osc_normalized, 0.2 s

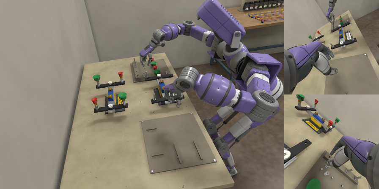R 570 -303 122, 7 1 -100, 98 17 7, 11, tips 15 29 125, 15 65 125, 6 44 74, -10 40 66. L 506 247 196, 0 0 -100, -38 93 0, 42, tips 15 -18 124, 24 -75 126, 6 -75 125, -10 -40 66. Base. Camera 706 982 825, -5 -80 -60, -99 13 -9

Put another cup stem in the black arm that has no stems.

[0.107, -0.270, -0.025, 0.000, 0.000, 0.000, 0.77, 0.000, 0.000, 0.000, 0.000, 0.000, 0.000, 0.000, 0.000, 0.000, 0.000, 0.000, 0.000, 0.000, 0.000, 0.000, 0.000, 0.000, 0.000, 0.13, 0.000, 0.000, 0.000, 0.000, 0.000, 0.000, 0.000, 0.000, 0.000, 0.000, 0.000, 0.000, 0.000, 0.000, 0.000]
